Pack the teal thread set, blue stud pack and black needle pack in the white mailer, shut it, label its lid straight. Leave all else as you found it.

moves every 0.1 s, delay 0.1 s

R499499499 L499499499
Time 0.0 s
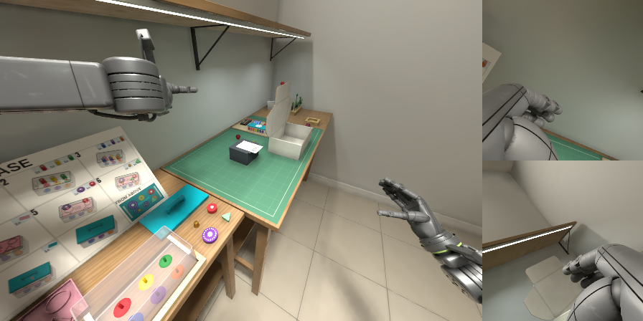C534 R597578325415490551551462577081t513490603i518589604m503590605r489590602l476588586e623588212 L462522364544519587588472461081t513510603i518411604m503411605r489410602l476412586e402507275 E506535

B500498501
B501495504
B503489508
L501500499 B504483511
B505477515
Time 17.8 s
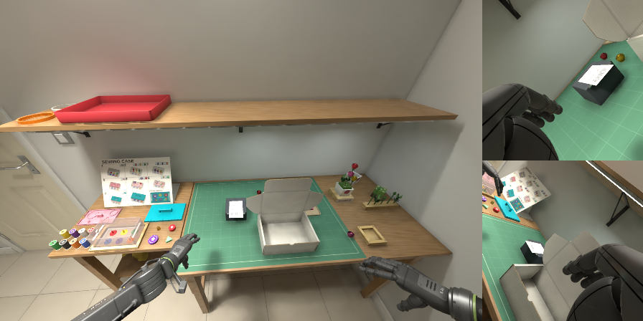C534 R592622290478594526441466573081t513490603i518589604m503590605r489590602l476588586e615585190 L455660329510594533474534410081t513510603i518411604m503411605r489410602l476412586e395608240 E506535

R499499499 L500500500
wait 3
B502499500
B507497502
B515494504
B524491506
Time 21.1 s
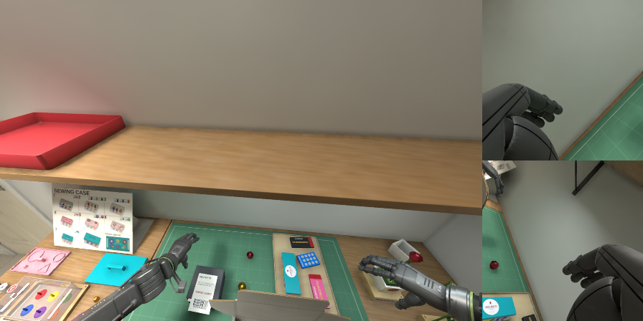C534 R591622291478594526440466572081t513490603i518589604m503590605r489590602l476588586e615585191 L454659329509594533475534410081t513510603i518411604m503411605r489410602l476412586e395608240 E506535

E402531
E386536
E389535
E410529
E444518
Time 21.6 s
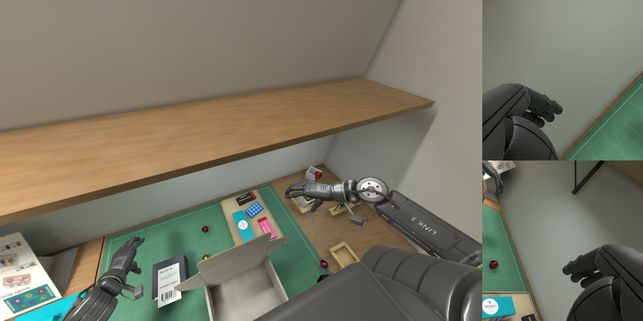C544 R547619330468594511411466532081t513490603i518589604m503590605r489590602l476588586e619582256 L410656292491594533525534409081t513510603i518411604m503411605r489410602l476412586e405605185 E475544

hold
hold
hold
hold
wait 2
R489507503501497497500t500502501i500498501m500497500r500497500l500498501e496506514
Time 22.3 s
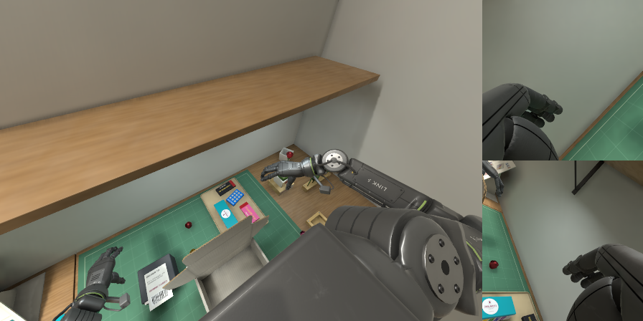C547 R533618335467594506408466519081t513490603i518589604m503590605r489590602l476588586e614581272 L402655279487594531537534414081t513510603i518411604m503411605r489410602l476412586e412604172 E467547

R477515507502494494500t500505501i500495501m500495500r500495500l500497502e492505532
R464526511503490493500t500504501m500495500r500495500
R458533512505486493500t500505500i500495500m500495500r500495500
R458540509506484495500t500507501i500498501m500499500l500497502
R462544506508483497500t500518502i500492502m500496501
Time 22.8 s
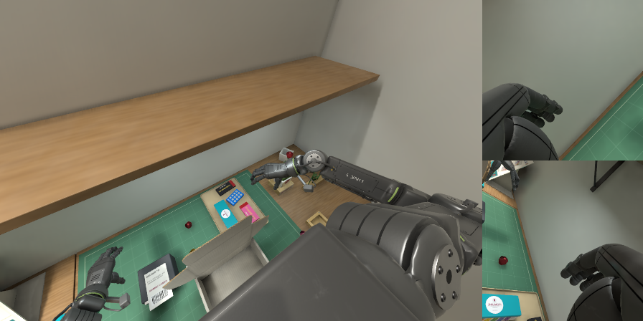C547 R522626339473596506404473507077t513495604i518583605m503584605r490584602l476585587e611581288 L402655279487594531537534414081t513510603i518411604m503411605r489410602l476412586e412604172 E467547

R464547502507483498500t499500500i500499500m500499500
R463548499505482496500t500496499m500499500
R461548496502482494500
R460548496501483492500
R460548497500483491500
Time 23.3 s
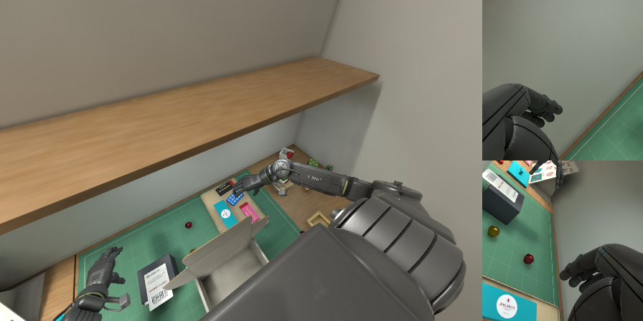C547 R505648340478597507404479479071t512498605i518581606m503582605r490582602l476582589e595594303 L402655279487594531537534414081t513510603i518411604m503411605r489410602l476412586e412604172 E467547

R462548497500483490500
R465549496499483490500
R468549496498483490500
R474542496498485492500
R480533497498488494500
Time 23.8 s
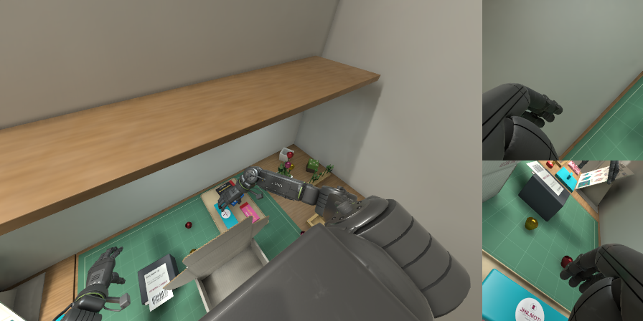C547 R489671339491600501411493454072t512497604i518582606m503582605r490582602l476582589e569608309 L402656279487594531537534414081t513510603i518411604m503411605r489410602l476412586e413604172 E467547

R489519498499493496500
hold
hold
hold
R501500499
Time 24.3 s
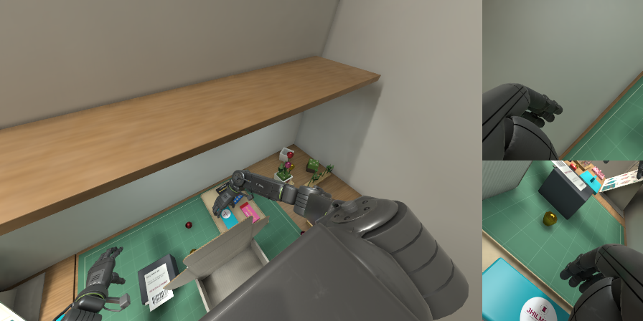C547 R484680338498600498417497445072t512497604i518582606m503582605r490582602l476582589e557611312 L403656279487594531537534414081t513510603i518411604m503411605r489410602l476412586e413604172 E467547

R501501499
R501509499500500501500
R501517500
R501521500
R501520500
